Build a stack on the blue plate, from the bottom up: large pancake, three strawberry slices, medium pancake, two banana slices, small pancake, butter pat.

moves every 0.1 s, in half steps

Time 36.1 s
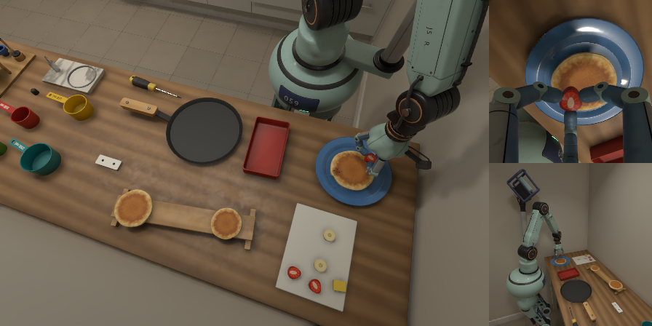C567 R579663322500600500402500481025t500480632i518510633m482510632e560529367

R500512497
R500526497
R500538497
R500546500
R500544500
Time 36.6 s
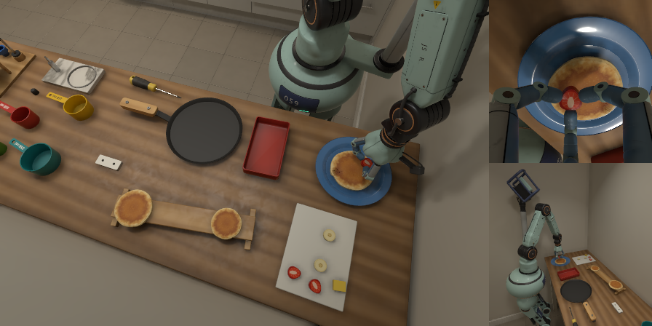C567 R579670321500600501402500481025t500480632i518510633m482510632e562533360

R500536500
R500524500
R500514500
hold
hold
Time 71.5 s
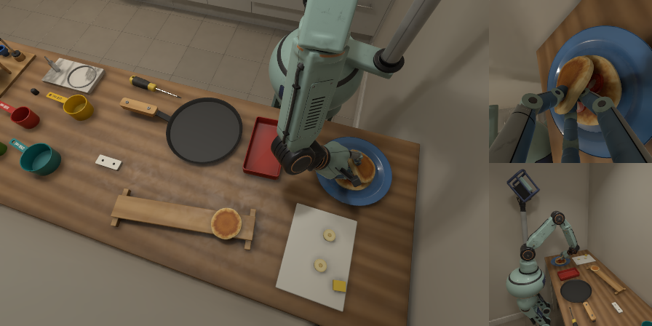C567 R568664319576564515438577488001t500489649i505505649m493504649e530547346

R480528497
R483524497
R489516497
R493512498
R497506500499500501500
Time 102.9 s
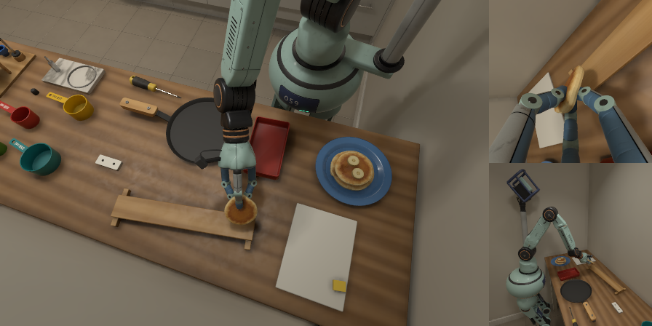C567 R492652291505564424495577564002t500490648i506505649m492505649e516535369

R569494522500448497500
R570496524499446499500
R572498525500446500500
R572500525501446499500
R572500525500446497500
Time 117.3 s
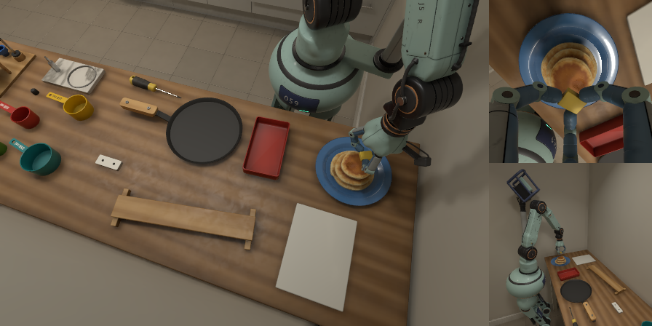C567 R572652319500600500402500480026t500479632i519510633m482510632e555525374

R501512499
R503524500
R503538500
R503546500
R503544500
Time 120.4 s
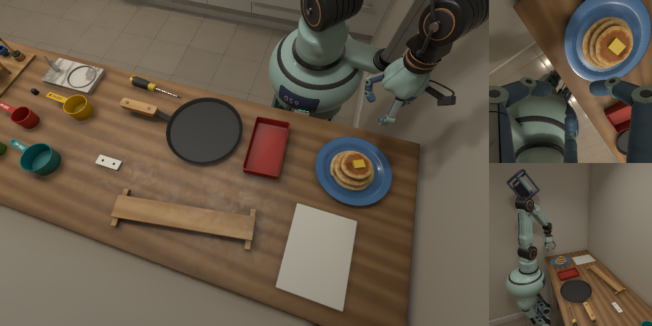C567 R582637345500600499402500480055t500465636i531518637m469518637e548518402

hold
hold
hold
hold
hold
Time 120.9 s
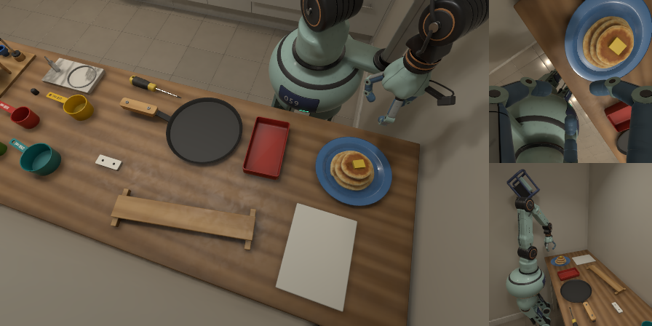C567 R582637346500600500402500481055t500465636i531518637m469518637e548518402

hold
hold
hold
hold
hold
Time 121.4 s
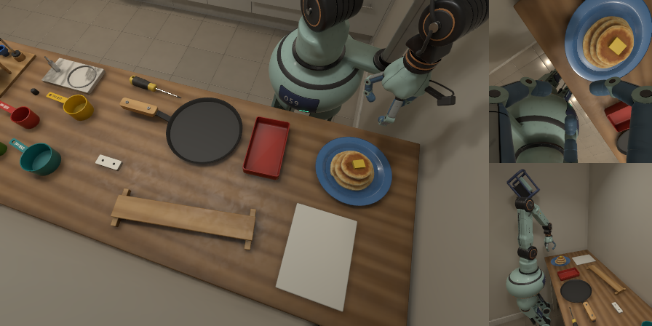C567 R582637346500600500402500481055t500465636i531518637m469518637e548518402

done
